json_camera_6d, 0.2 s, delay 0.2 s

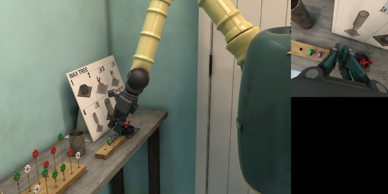R -124 116 1443, -42 81 42, 36 -28 89, 8. Camera 608, -2 -95 -30
{"arm": {"position": [-0.124, 0.116, 1.443], "rotation": [-0.837, -0.520, 0.171, 0.356, -0.282, 0.891], "gripper": 0.008}}

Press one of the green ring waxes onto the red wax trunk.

{"arm": {"position": [-0.122, 0.090, 1.439], "rotation": [-0.755, -0.573, 0.319, 0.537, -0.261, 0.802], "gripper": 0.000}}
